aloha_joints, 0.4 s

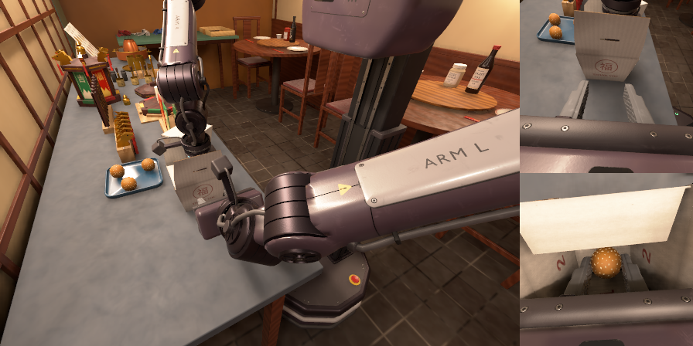R joints 78 16 -120 83 -59 -9 -22, 437 -88 803, 0 -6 -100, 0 -100 6, 38. L joints 57 53 -96 88 -23 35 -144, 453 85 896, 0 -88 -47, -100 0 0, 46. Torso joints 817. Base. Camera 544 431 1237, -39 -69 -61, -88 48 2
[1.003, 0.927, -1.675, 1.543, -0.398, 0.616, -2.506, 0.42, 1.366, 0.286, -2.094, 1.451, -1.031, -0.153, -0.384, 0.35, 0.817, 0.000, 0.000, 0.000]

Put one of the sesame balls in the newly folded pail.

[1.003, 0.927, -1.675, 1.543, -0.398, 0.616, -2.506, 0.42, 1.360, 0.284, -2.095, 1.448, -1.026, -0.157, -0.384, 0.46, 0.817, 0.000, 0.000, 0.000]
